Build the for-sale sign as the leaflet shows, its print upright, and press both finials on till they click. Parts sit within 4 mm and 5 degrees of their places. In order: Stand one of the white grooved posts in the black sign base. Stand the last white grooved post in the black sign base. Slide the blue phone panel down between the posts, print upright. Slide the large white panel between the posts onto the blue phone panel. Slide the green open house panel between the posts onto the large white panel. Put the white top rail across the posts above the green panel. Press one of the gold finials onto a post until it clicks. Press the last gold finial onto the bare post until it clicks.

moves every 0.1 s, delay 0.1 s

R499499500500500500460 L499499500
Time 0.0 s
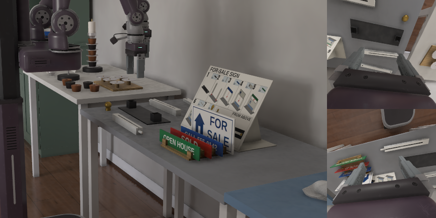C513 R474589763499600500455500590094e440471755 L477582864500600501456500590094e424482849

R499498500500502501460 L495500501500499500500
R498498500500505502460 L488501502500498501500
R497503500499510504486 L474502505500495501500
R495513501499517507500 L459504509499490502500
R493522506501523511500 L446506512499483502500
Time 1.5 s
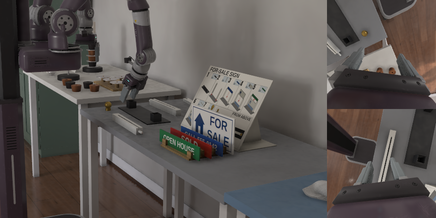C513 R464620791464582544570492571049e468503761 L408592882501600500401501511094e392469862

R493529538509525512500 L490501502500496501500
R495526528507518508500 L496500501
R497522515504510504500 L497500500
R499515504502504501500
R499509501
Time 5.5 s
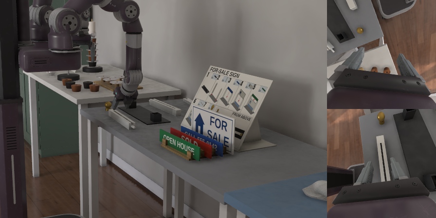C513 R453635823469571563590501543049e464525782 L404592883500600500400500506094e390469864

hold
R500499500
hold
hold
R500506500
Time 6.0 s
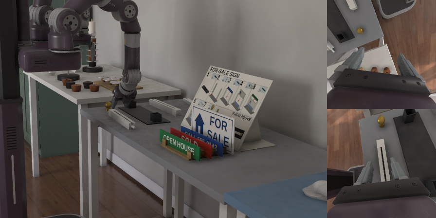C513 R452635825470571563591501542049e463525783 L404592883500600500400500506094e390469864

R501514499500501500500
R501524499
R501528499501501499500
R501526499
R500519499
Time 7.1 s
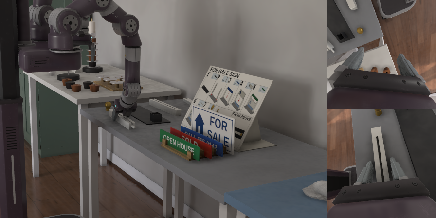C513 R453649825471571564591500541049e464539783 L404592883500600500400500506094e390469864

R499499499500500500460
R499499499500500500490
R500499499500500500490
R500499499500500500490
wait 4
R499494500
R499488500
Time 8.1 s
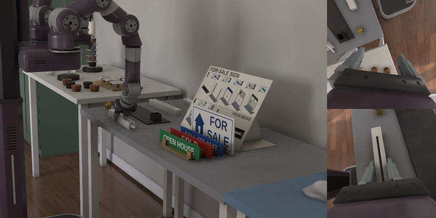C513 R453649825471571564591500541033e464539783 L404592883500600500400500506094e390469864

R499480499
R499474500500499499500
R500471506503491493500
R500473513506483486500
R501477519508477481500
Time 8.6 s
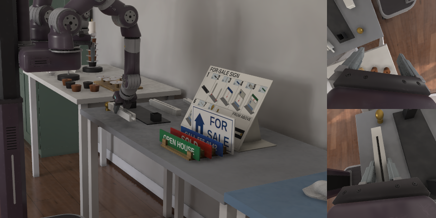C513 R453639826471571564589496545033e463529784 L404592883500600500400500506094e390469864

R501481522509474479500
R502483523510473478500
R502484523510473478500
R502484522510473478500
R502485521511473478500
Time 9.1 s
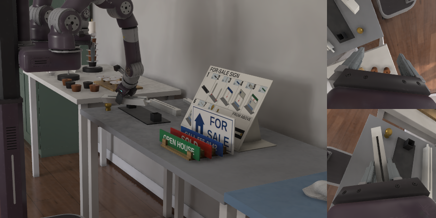C513 R454630838469572562552458575033e457521788 L404592883500600500400500506094e390469864

R503485521511474478500
R503486521511474478500
R502486521512474478500
R502486520512474478500
R503486520512474478500
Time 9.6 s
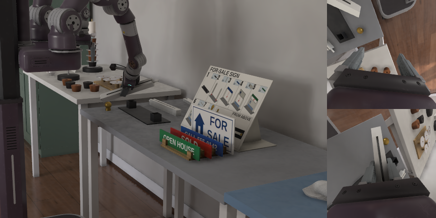C513 R455623849467572561491434574033e453519792 L404592883500600500400500506094e390469864

R504486521512474478500
R503487522512474478500
R503487522512474478500
R504486522512474478500
R505486523512474477500
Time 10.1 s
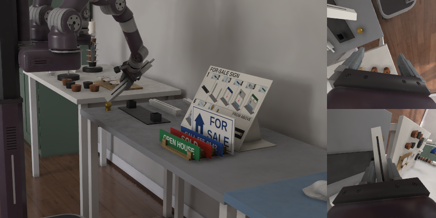C513 R457617861466572561435436541033e450519795 L404592883500600500400500506094e390469864

R505486525512475477500
R505485526513475477500
R506485527513476478500
R506485528513476478500
R507486529512477478500
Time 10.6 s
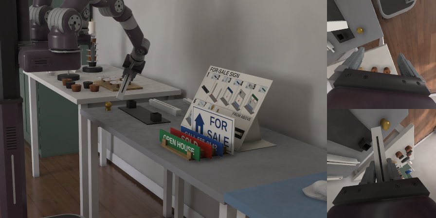C513 R460610875467572561407466490033e448521799 L404592883500600500400500506094e390469864

R507488527511481480500
R505495520508486485500
R503503511505491491500
R502509504503496496500 L499499498
R500510500
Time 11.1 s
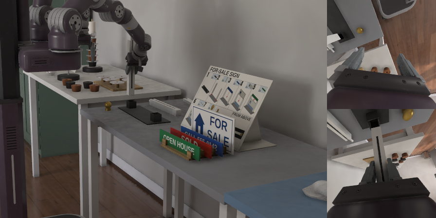C513 R463607887469571563410498457033e448527803 L404592883500600500400500506094e390469864

R499507498
R499504498
hold
R500500499
hold
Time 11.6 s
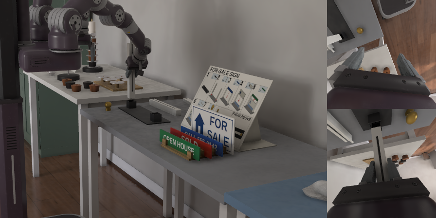C513 R463611888469571564410500457033e448531804 L404592883500600500400500506094e390469864

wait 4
R500498498
hold
hold
R499499498
hold
hold
R500503499500499500500
R500508499
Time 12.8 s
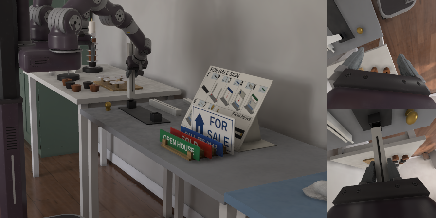C513 R463611887469571564410500457033e448531804 L404592883500600500400500506094e390469864

R500511499499499500500
R500511499
R500510499
R500507499
R499503499
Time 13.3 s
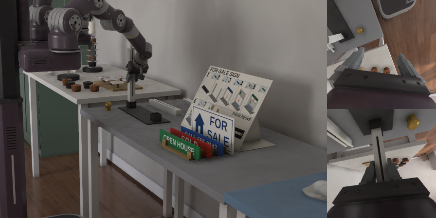C513 R463617888468572562411499455033e449536805 L404592883500600500400500506094e390469864

hold
hold
hold
R500505498
R500511499
R500515499
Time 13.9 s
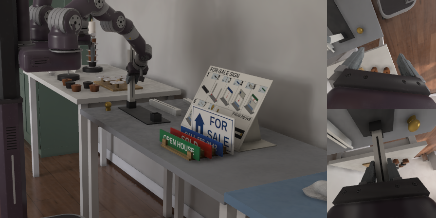C513 R463619888468572562411499455033e449537805 L404592883500600500400500506094e390469864

R500513499
R499508498
hold
hold
hold
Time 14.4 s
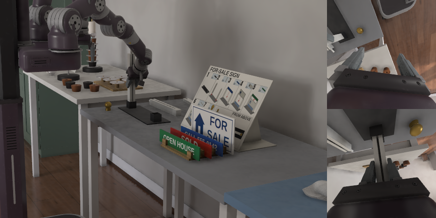C513 R463623888468571563410499456033e449542805 L403592883500600500400500506094e390469864

R499503498500500500518
hold
hold
hold
R500498499
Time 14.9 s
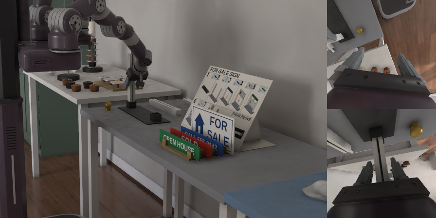C513 R463625888468571563410499456051e449543805 L404593883500600500400500506094e390469864

R500498499
hold
hold
hold
hold
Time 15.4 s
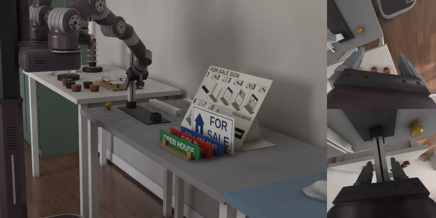C513 R463624888468571563410499456051e449543805 L404592883500600500400500506094e390469864

hold
hold
hold
hold
R500495497 L500494499500500500460
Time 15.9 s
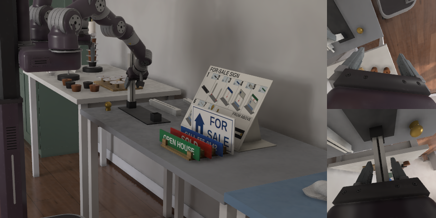C513 R463624888468571563410499456051e449543805 L404592883500600500400500506094e390469864

R502490494 L500488499500500500460
R504483490 L499476498500500500460
R505479486499500500500 L499467498500500500489
R508477479497499499500 L499466498
R513478470495499498500 L499470498
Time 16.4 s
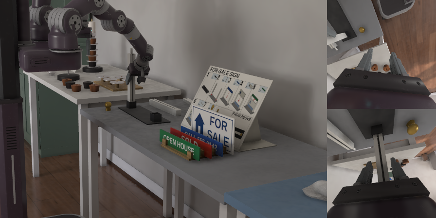C513 R465617884469572562410499456051e450536803 L404582883500600500400500506050e385464857

R520482457492500496500 L500481499
R525486446489500495500 L500491499
R528490438487500494500 L500496499
R530492434485500493500
R530492432484500493500
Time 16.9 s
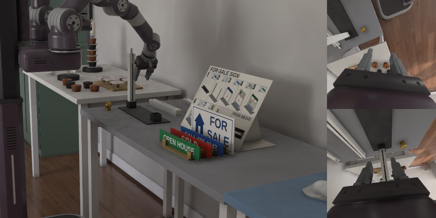C513 R478610859475583550410500456051e453520793 L404575883500600500400500506050e380460851

R531492432484499493500
R531491431484499493500
R531490432485500493500
R531488432485500493500
R530487433485500493500
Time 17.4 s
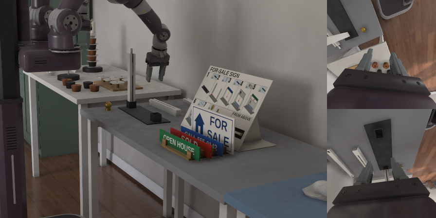C513 R494605824487595527410500456051e456507781 L404575883500600500400500506050e380460851

R530484433485500493500
R530482435487500494500
R529480438488500495500e508483481 Le500501500
R525481444489500496500e506485483
R519484458492500496500e506487487 Le500501500
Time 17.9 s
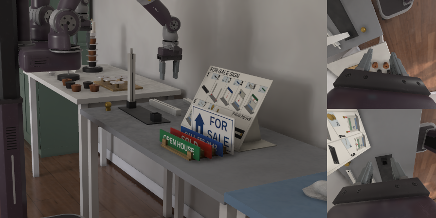C513 R510596792497600506410500455051e459498769 L404575883500600500400500506050e380460851

R512489472e504491492
R506493484497500499500e503495495 L499499500
R503496492e502497498 Le501500501
hold
R499499499
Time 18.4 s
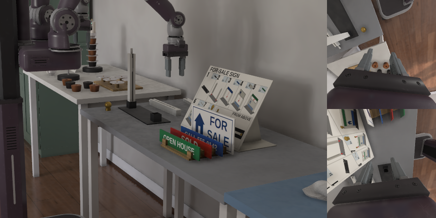C513 R515592782500600500410500455051e461494765 L404575883500600500400500506050e380460851

hold
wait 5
R499500501
hold
R499499500
hold
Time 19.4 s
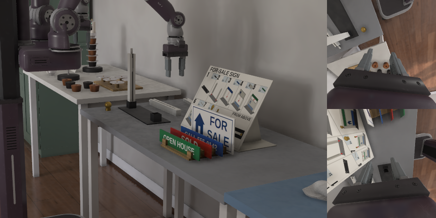C513 R515592782500600500410500455051e461494765 L404575883500600500400500506050e380460851

hold
B503499496
B511497486
B522495471
B533492456
B543488443
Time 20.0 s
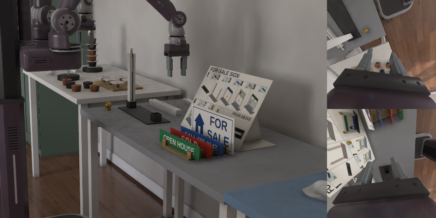C513 R518591777500600500409500459051e465494763 L411575882500600500401500510050e387460851

B550486434
B554484428
B555484426
B554484427
B551485432
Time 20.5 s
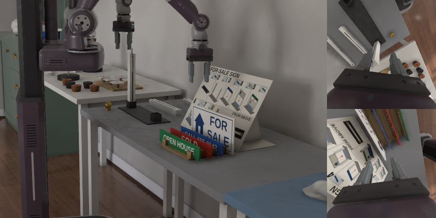C513 R540592747500600500402500482051e484494745 L461575874500600500406500533050e428460850

B543487442
B535490454
B524494468
B512497484
hold
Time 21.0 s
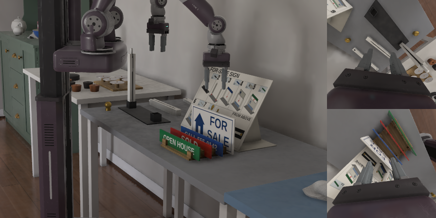C513 R551593718499600500400499501051e495493728 L498575858499600500414499551050e461460841

hold
hold
hold
hold
hold
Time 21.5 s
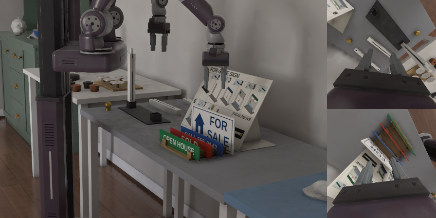C513 R551592717500600500400500502051e496494727 L498575858500600500414500552050e463460841

hold
hold
L497504504499498501500
L496510508499496502500
L496517513497492503500
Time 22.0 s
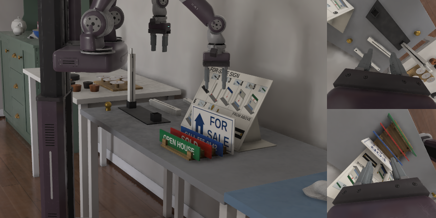C513 R551592717500600500400500502051e496494727 L498575858499600499414500551050e463461841

L497522518495489503500
L502528524490484502500
L508534527485479500500
L516538526482475499500
L523541523480473498500
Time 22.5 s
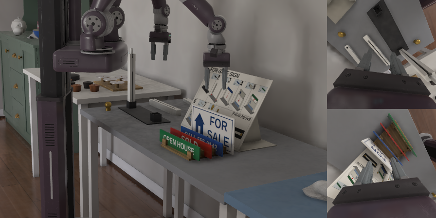C513 R551592717500600500400500502051e496494727 L499589868497599484404502529050e476470858

L526543516478471497500
L525544508477471496500
L519546502476472496500
L511547499477474497500
L502546505481478497500
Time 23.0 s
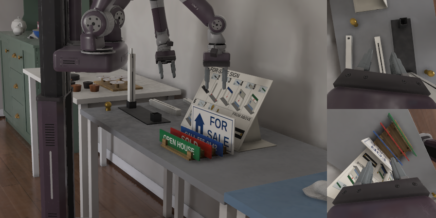C513 R551592717500600500400500502051e496494727 L510612876517584449403506477050e484499885

L496544511485482498500
L494536511492488499500
L495527507497495499500
L497516502
L499507500
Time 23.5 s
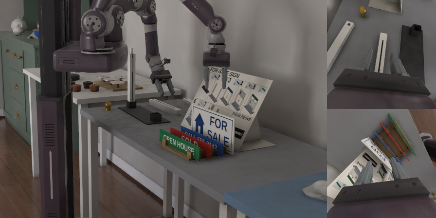C513 R551592718500600500400500502051e496494727 L510633879534570437412500452050e479526897

L499502499501499500500
hold
L499499500
hold
hold
